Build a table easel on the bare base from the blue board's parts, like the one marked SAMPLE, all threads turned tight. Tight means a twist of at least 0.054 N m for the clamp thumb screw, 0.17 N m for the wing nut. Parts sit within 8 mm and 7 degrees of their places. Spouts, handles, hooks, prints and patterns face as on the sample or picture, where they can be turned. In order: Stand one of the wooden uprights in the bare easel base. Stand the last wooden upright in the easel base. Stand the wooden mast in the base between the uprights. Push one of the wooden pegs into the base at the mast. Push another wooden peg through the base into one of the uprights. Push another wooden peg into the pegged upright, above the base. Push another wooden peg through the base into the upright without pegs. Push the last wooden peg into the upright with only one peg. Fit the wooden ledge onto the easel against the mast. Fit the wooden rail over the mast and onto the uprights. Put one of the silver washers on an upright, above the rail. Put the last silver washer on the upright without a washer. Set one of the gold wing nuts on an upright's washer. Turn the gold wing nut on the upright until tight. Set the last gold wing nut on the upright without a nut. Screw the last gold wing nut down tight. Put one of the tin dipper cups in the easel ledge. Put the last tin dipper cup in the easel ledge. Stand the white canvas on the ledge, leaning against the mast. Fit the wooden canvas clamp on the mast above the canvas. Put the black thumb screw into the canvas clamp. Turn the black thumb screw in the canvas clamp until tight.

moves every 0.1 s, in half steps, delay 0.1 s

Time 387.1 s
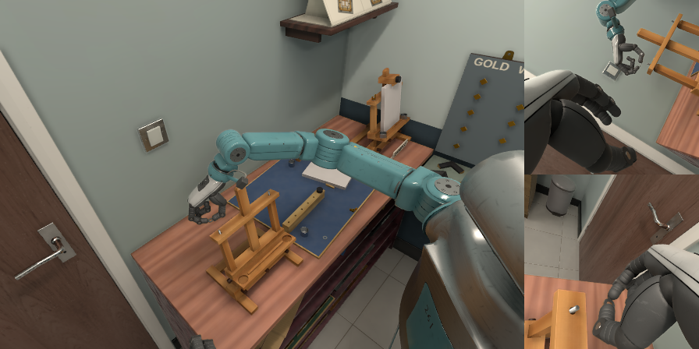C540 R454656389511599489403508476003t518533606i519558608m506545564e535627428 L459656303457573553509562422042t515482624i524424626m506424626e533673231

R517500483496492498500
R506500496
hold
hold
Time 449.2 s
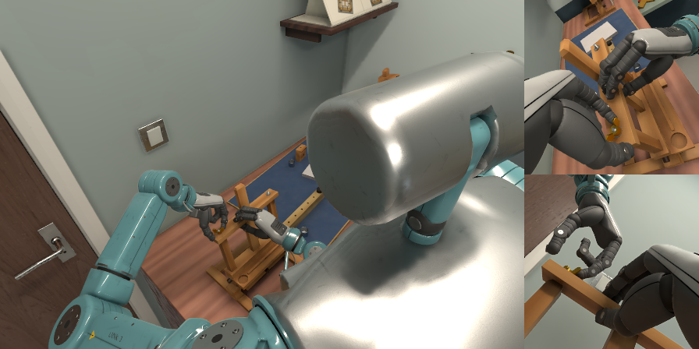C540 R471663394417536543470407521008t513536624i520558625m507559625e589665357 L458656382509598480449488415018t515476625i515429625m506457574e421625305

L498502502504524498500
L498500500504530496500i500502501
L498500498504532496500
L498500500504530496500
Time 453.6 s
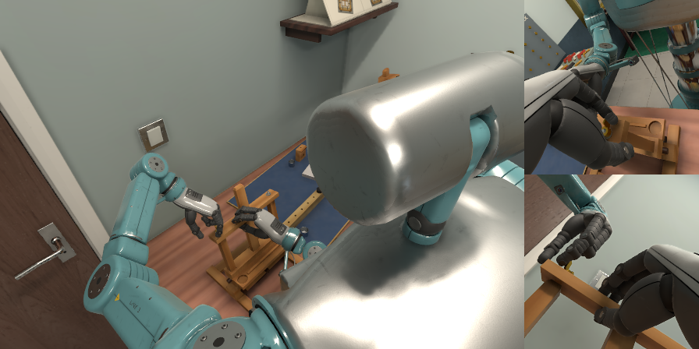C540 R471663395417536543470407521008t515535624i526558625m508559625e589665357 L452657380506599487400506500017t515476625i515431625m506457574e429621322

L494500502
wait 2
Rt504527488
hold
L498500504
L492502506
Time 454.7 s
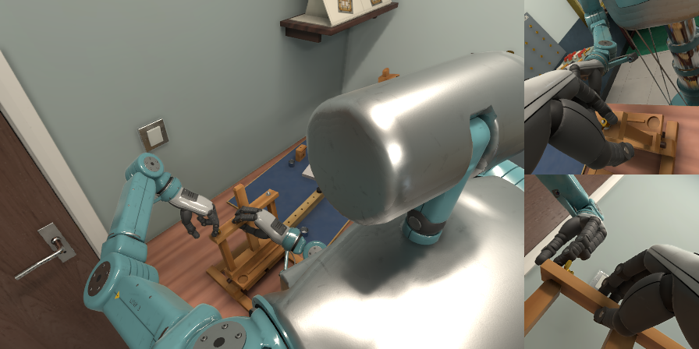C540 R471663394417536543470407521008t515535624i526558625m508559625e589665357 L449658381506599487400506499017t515476625i515430625m506457574e429619322

L500500504496482502500
L500500500496474502500
L498502498496470504500e480506471
Rt505527488i494481491m497482490 L498500498496468504500
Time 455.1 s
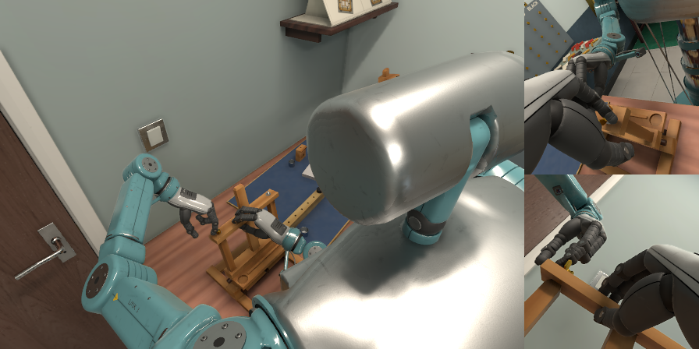C540 R471663394417536543470407521008t515535624i526558625m508559625e589665357 L448658382506599485401504487018t515476625i515430625m506457574e428620321

L498500498494468504500i500501500
L498500500494468504500
L500502500496468504500
L502500500496468504500
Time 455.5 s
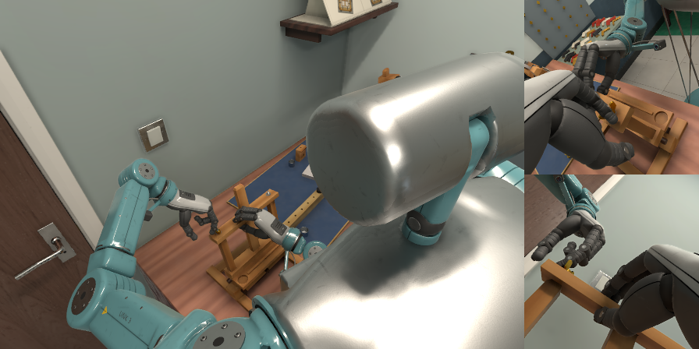C540 R471663394417536543470407521008t515535624i521558625m508558625e589666357 L448658382506598483407500464017t515476625i515430625m506457574e425621315

L500500500496468502500
L500500502496468502500
L502500502496468504500
L504500500496470504500
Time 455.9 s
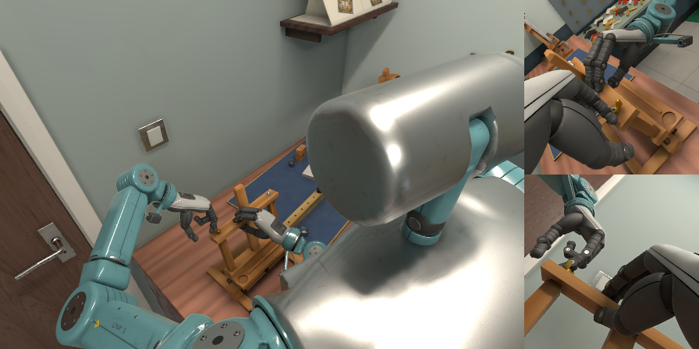C540 R471663394417536543470407521008t515535624i521558625m508558625e589666357 L448658382508598482418496443017t515476625i515430625m506457574e422623310

L504500500496470504500
L504500502494468504500
L504500502494468504500i500499500
L504500504496468504500
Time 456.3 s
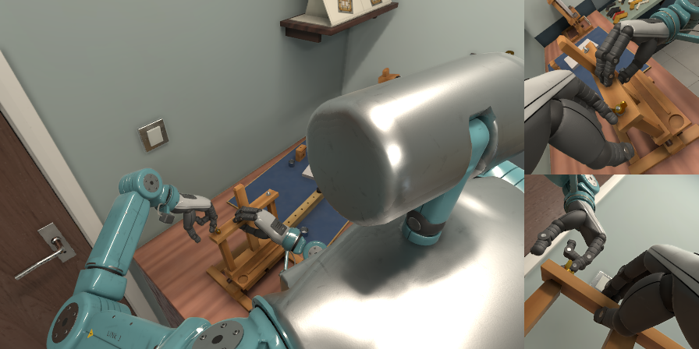C540 R471663394417536543470407521008t515535624i521558625m508558625e589666357 L449657381509598481433491426017t515476625i515431625m506457574e421623306

L506502504496468504500
Ri499482492 L506502504496468504500
L508500504494470504500
L508500504494470504500i500496501
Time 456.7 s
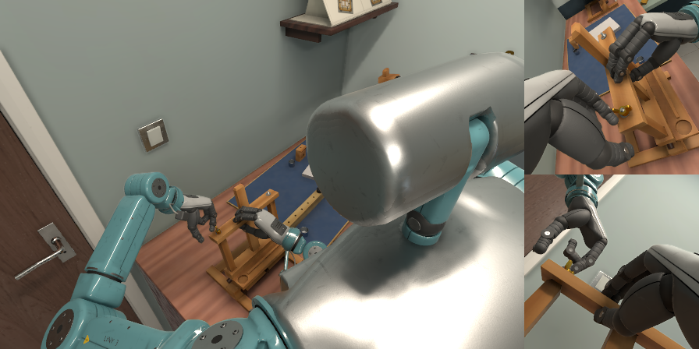C540 R471663394417536543470407521008t515535624i522558625m508558625e589666357 L450657382510597480453487413016t515476625i515433625m506457574e420624303

L508500504496468504500e496494496
L510500503496468504500i500495501
L510500505496468502500i499494501
L512500505494470502500
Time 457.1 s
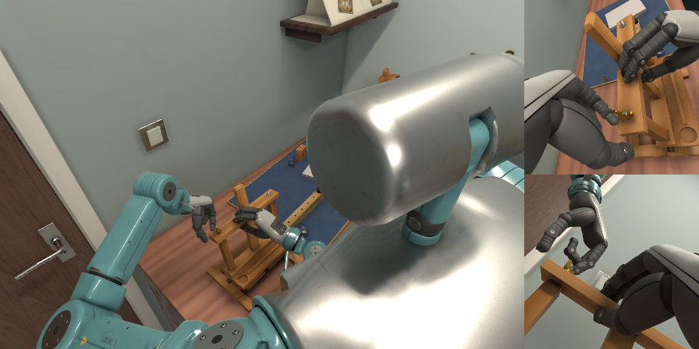C540 R471663395417536543470407521008t516535624i523558625m508558625e589666357 L452657382512597479475483405016t515476625i516433625m506457574e419623302

L512500505494470504500
L512500505494470504500
L510500503496468504500
L508500504496468504500
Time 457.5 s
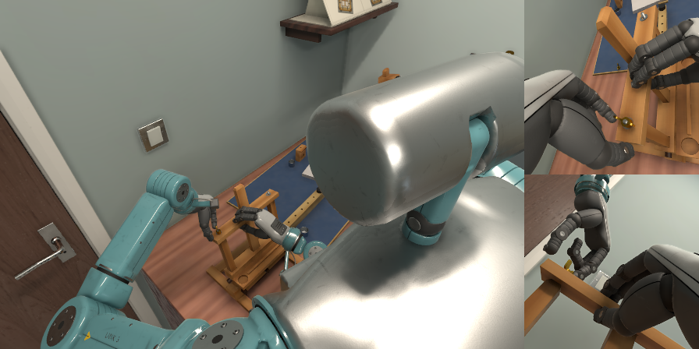C540 R471663394417536543470407521008t516535624i523558625m508558625e589666357 L454657383514597479498479402019t515476625i515427626m506457574e420623304

L508500504494468504500i501502499
Rt504527488i498483493m497481490 L510500503494470504500
L510500503494470504500i501503499
L510498503496468504500i500504500
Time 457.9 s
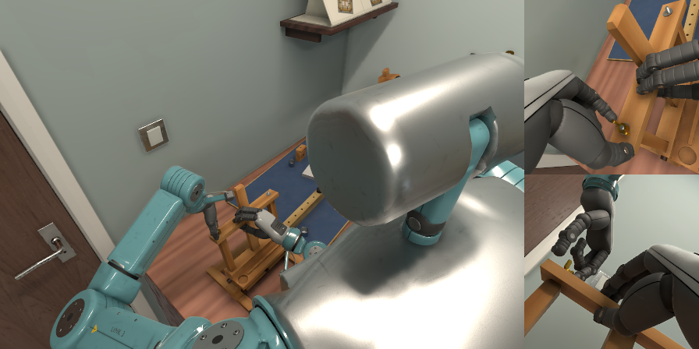C540 R471663394417536543470407521008t516535624i524558625m507558625e589666357 L456657384516596479521476405019t515476625i515427626m506457574e422624308

Ri496484493m503484491 L508498504496470504500i500504500
L508500504496476504500i500505500
L506500504496482502500i500505499
L504500502498486502500i500505499
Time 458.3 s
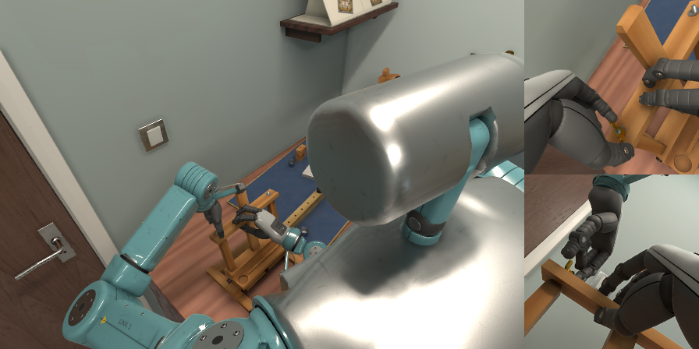C540 R471663394417536543470407520008t515535624i526558625m503558625e589666357 L458657384518596480542474413019t515476625i515428626m506457574e424625312

L502500502498490502500
hold
hold
hold
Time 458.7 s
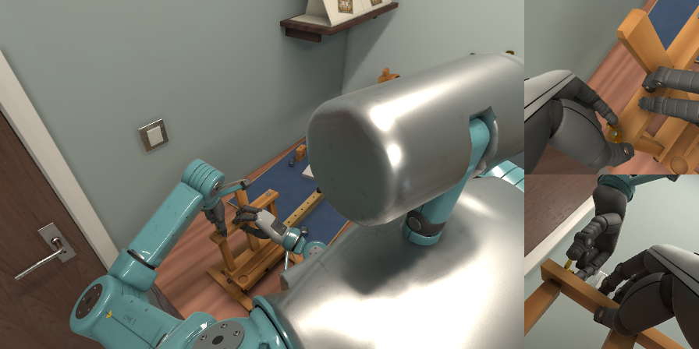C540 R471663394417536543470407521008t516536624i526559625m504559625e589666357 L459656385518596480548474416017t515476625i515432625m506457574e426625314

Rt503527488i494482492m501482491 L506500498
L512500495
L516498495i499500500
L516498497500502500500i500498501
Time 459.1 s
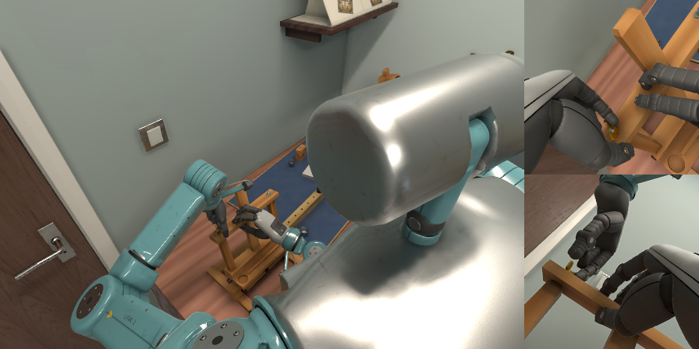C540 R471663394417536543470407521008t514536624i524559625m501559625e589666357 L461656384518596480548474416016t515476625i515432625m506457574e426625314

L510500495502508500500
L500500494504516498500
L496500492504524498500
L496500494504532496500
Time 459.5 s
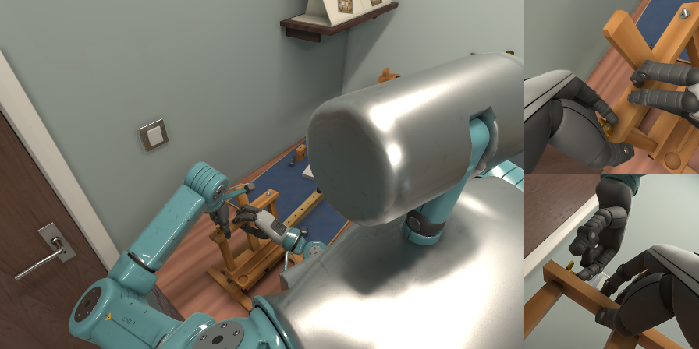C540 R471663394417536543470407520008t513536624i524559625m500559625e589666357 L462656383517597480541475412017t515476625i515430626m506457574e425625313

L498500496504534496500
L496500496504534496500
L496500494504534496500
Rt505527488i496481492m504481490 L496500494506534496500
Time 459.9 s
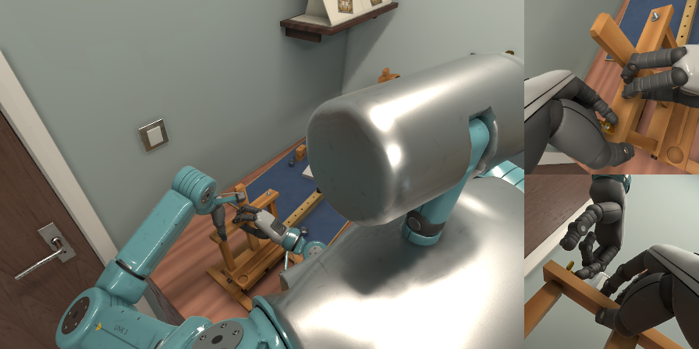C540 R471663394417536543470407520008t513536624i524559625m500559625e589666357 L461656381514597479517477404017t515476625i515430626m506457574e423625308

L496500496506532496500
L496500496504532496500
Rt502527488m496484492 L494500496504534496500
L492502496504534494500
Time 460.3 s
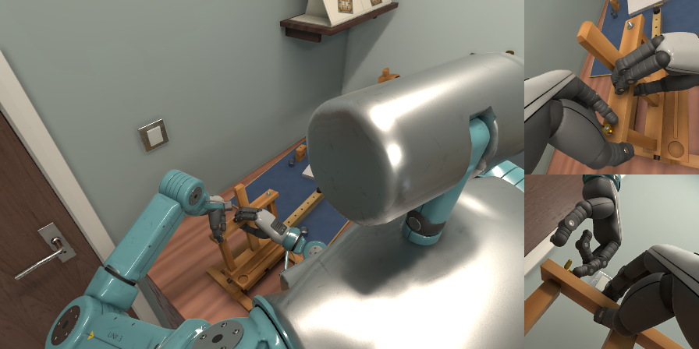C540 R471663394417536543470407521008t516535624i521558625m510559625e589666357 L460656380512597479493480402017t515476625i515430626m506457574e421624305

L494502496504534494500e491492488
Ri500481492m497483491 L494500496506532496500
L494500496506532496500
L494502498504534496500
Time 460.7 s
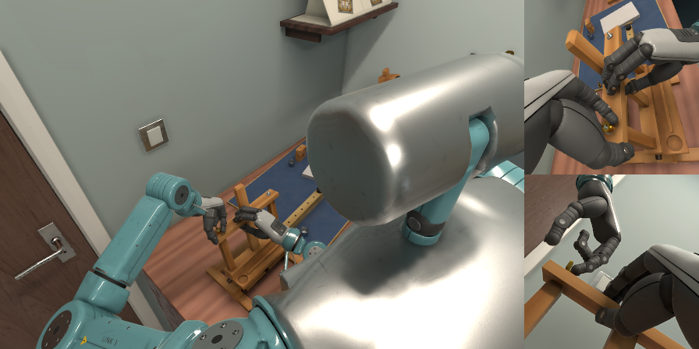C540 R471663394417536543470407521008t514536624i520559625m504559625e589666357 L459656379511597480468485406017t515476625i515430626m506457574e419623302

Rm503482490 L494502498504534496500
L494500500504534496500
L492500500506534496500
L492500500506534496500
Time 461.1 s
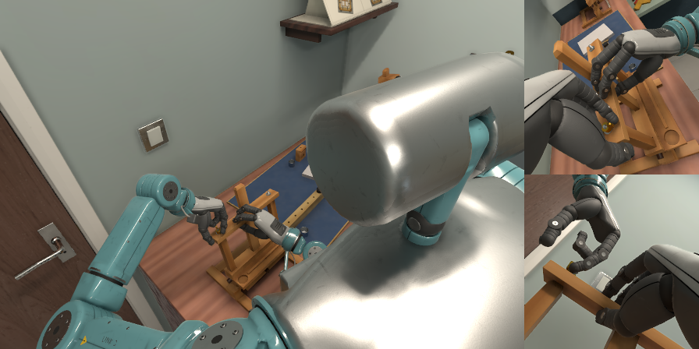C540 R471663394417536543470407520008t513535624i521558625m500559625e589666357 L457656379509598481446489417017t515476625i515430626m506457574e419623302

L492502498504532496500
L492502500504532498500i500501499
L492502500504534498500
Rt503527489m504481490 L492502500504534496500
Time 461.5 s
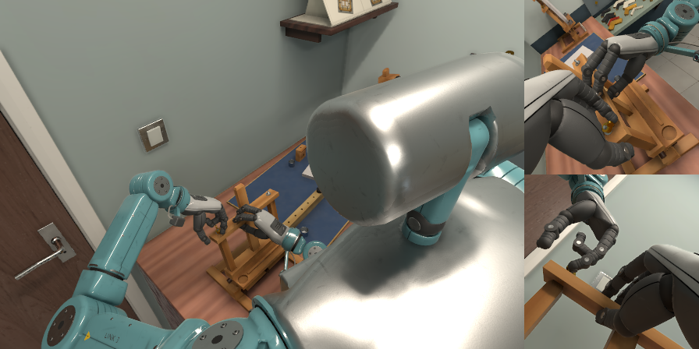C540 R471663394417536543470407520008t513535624i521558625m500559625e589666357 L456656379507598482427493432018t515476625i515428626m506457574e420623305

L492502502504534496500i500503499
L492502502504534496500i500504499
Rt501527488m496484492 L490502503504534496500i500505499
L490502503506532496500i500506499
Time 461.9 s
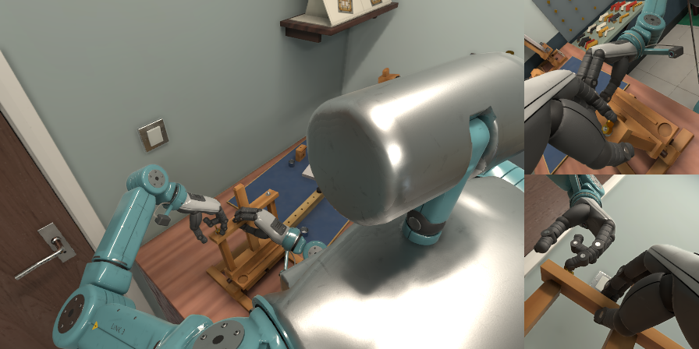C540 R471663394417536543470407521008t515535624i522558625m510558625e589666357 L455657379506598484412498453019t515476625i515427625m506457574e422623309

L490502503506532498500i500507499
L490502505506532498500i500507499
Rm499482491 L492502506504534496500i500505500
L492502508504532496500
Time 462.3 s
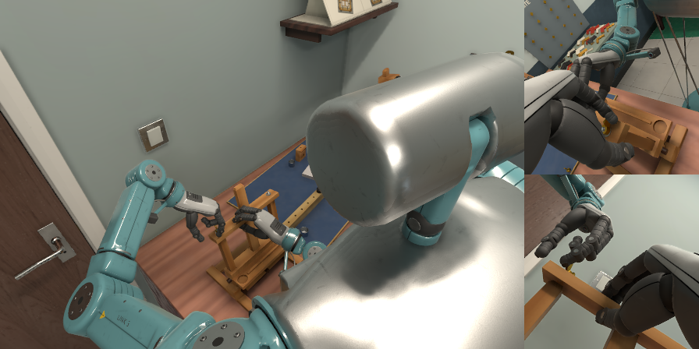C540 R471663394417536543470407521008t513536624i521559625m505559625e589666357 L453657379506599486403502476017t515476625i515431625m506457574e424622314

L494502506504528498500
Rm504481490 L496502506504522500500i499501500
L498502504502516500500i499499500
L496500504500512500500i499497500
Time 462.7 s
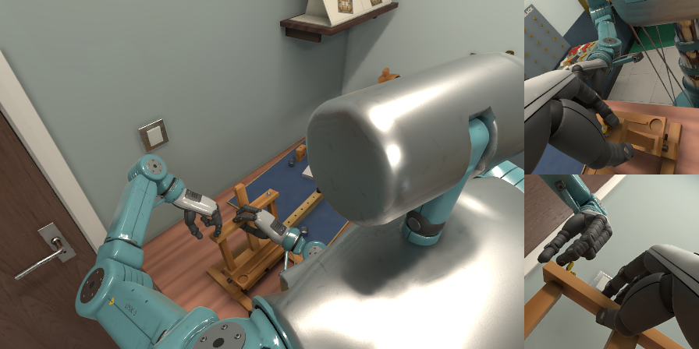C540 R471663394417536543470407521008t513536624i521559625m503559625e589666357 L452657380505599488400505495015t515476625i515434625m506457574e427620319

Rm500482491 Li500496500
L500500502500502500500
Li500496501
hold
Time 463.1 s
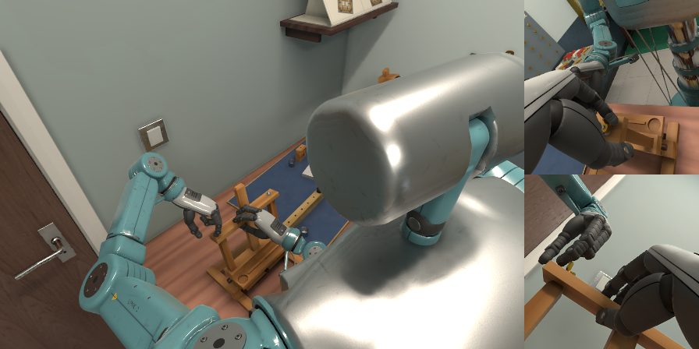C540 R471663394417536543470407521008t513535624i521558625m501559625e589666357 L451657381505599488400505499017t515476625i516432625m506457574e428619321

Rm504481489 Li499497501
Li499497500
L500496502
Rt501527488m499483492 L496486500498500498500
L500478504498496500500
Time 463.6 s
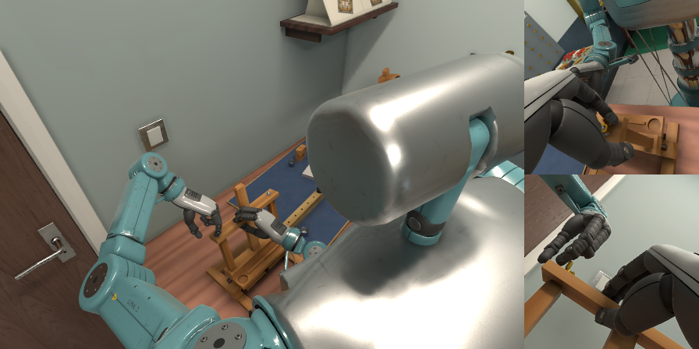C540 R471663394417536543470407521008t514535624i521558625m508558625e589666357 L451657381505599488400505499017t515476625i515431625m506457574e428619321

L509478512496488502500
L517484515496482502500i500501500
L523496515498480502500
L519510511498484502500i500502500
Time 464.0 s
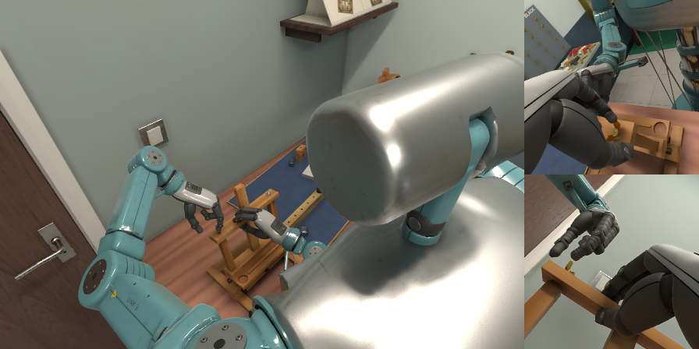C540 R471663394417536543470407521008t514535624i521558625m508559625e589666357 L453653382505599486400504492018t515476625i515428625m506457574e428618322

L510520503
L504522500
L500516500e498500494
L500508500
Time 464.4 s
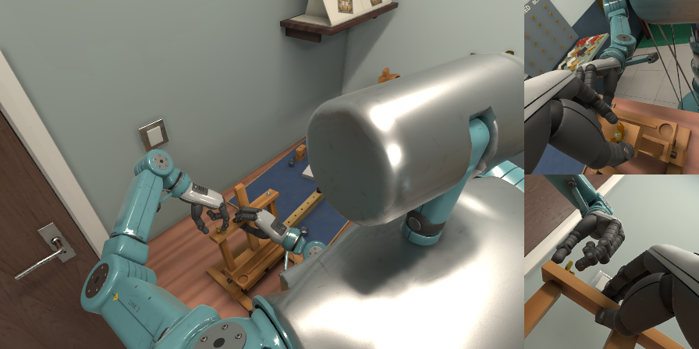C540 R471663394417536543470407521008t513535624i521558625m508559625e589666357 L456656383505599485401503485018t515476625i515430626m506457574e428620321

hold
L500502500
hold
hold
Rt502527488 L496500498500504500500
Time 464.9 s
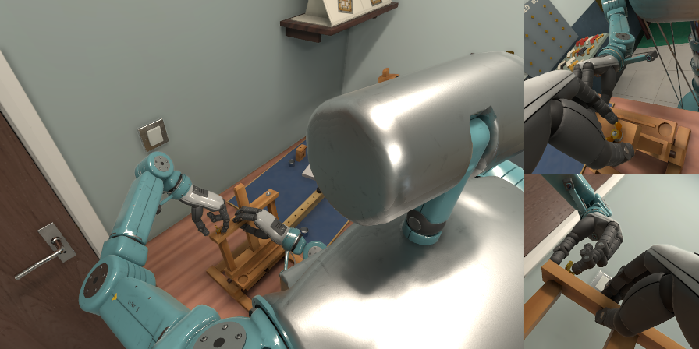C540 R471663394417536543470407521008t513535624i521558625m508559625e589666357 L456657383505599485401503485017t515476625i515430626m506457574e428620321

L492502496500508498500
L492502496502510498500
R502514500 L492502496502510498500
L490500497502510500500
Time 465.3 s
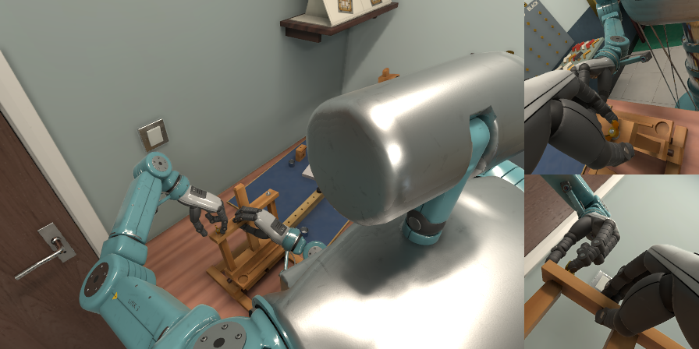C540 R471663394417536543470407521008t514535624i521558625m508559625e589666357 L455657382506599486401504490018t515476625i515429626m506457574e428619321

L488502499500510500500
L486502499500510500500
L488504499500510498500i501506499
L490502499i502508499
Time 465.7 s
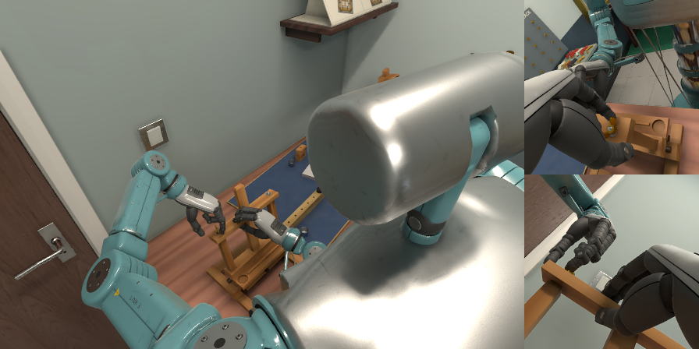C540 R471663394417536543470407521008t514536624i521559625m508559625e589666357 L453657382506599486400505497021t515476625i514424626m506457574e429618323

L494502498i502510499
L496502498500500502500i502512499
Li502513498
Li503514498
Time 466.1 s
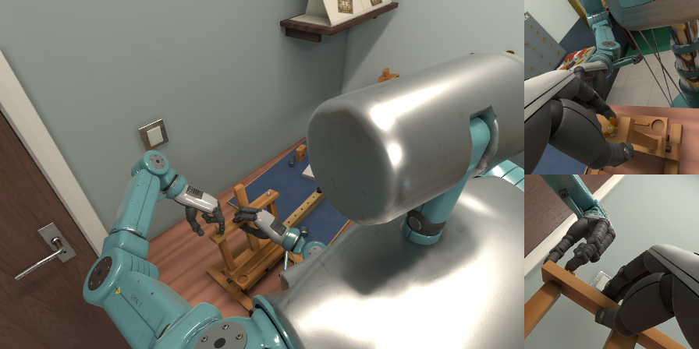C540 R471663394417536543470407521008t514536624i521559625m508559625e589666357 L452657382506599487400506499021t515476625i514424626m506457574e429618323

Li503515497
L494502496i503515497
Li502516497
Li502516497
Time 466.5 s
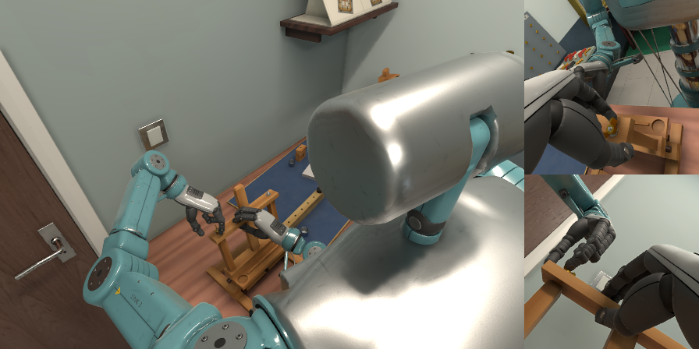C540 R471663394417536543470407521008t514536624i521559625m508559625e589666357 L452657382506599487400506499019t515476625i515426626m506457574e429618323

Li502516497
Rt503526488m497482490 L492502496498496502500i502517497
R508512502 L492500494498486502500
R510512501 L490500493496478504500i502517497
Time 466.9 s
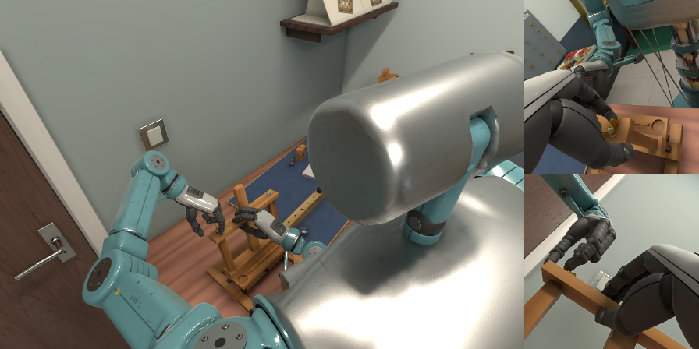C540 R471663394417536543470407521008t514536624i521559625m504559625e589666357 L453657382506599487400505497019t515476625i515428626m506457574e429618323

R512512501m503484492 L490500493494474504500i502518496
R512512503 L492500492496478504500
L492502494498486504500
R508512502498500498500t501526488m500483491 Li503519495
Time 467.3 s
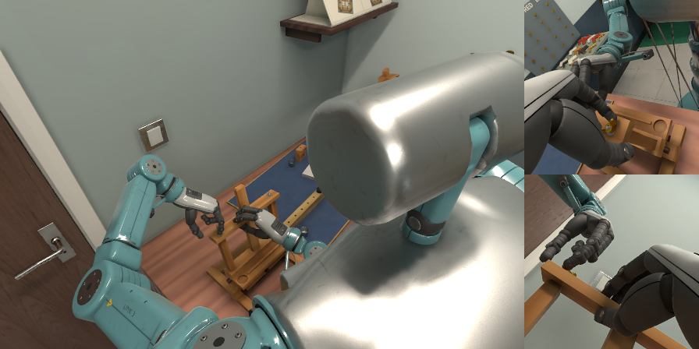C540 R471663394417536543470407521008t516536624i521559625m506559625e590666357 L452657381506599485402503481019t515476625i515427626m506457574e426620318

L490502499i503520495
hold
R506512502 L492502498t500504500i502516496
R504512502t499526488 L494500498
R502512502 L500500500t500503500
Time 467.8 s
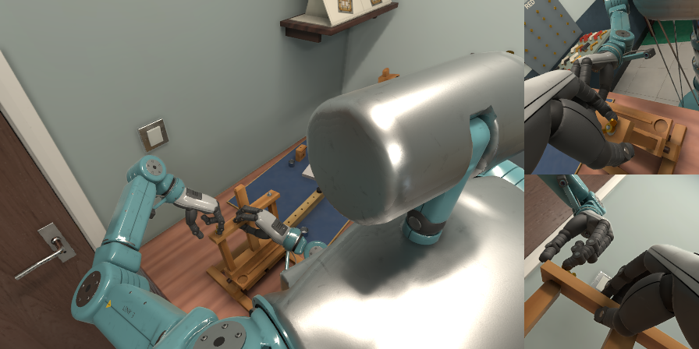C540 R471663394417536542470407521008t515536624i521559625m505559625e590665358 L452657381506599485402503480019t515477625i515428626m506457574e426620318

R500514502 L506500502i502515496
L512494501
R500514500 L512484503i501511497
R502512500 L508474506i501506498
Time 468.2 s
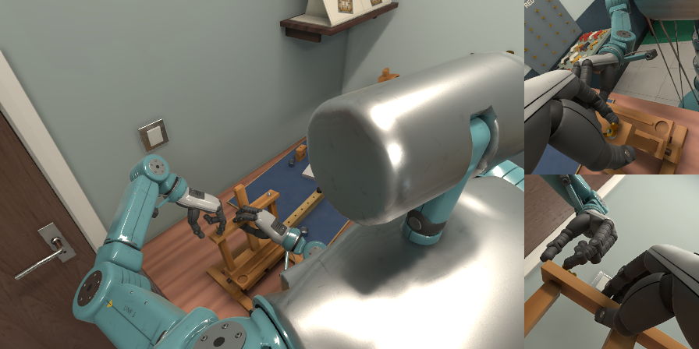C540 R471663394417536543470407521008t515536624i521559625m504559625e589665358 L454656381505599485402502480019t515480625i516435624m506457574e426620318

R502508500 L502464508i500501499
R502504500 L498464508i499491502
R502500498 L498474506i498487503
R502498500 L498484502i498488503
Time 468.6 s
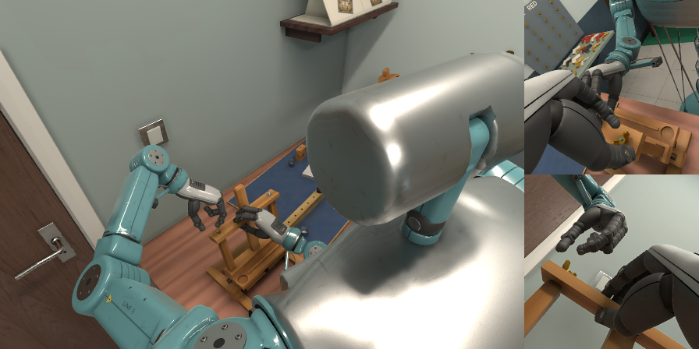C540 R471663394417536542470407521008t514535624i521558625m504558625e589666357 L455650383505599485402502480016t515479625i517439623m506457574e426618320

hold
R500500500
Rt500528488i500483493m501485493
hold
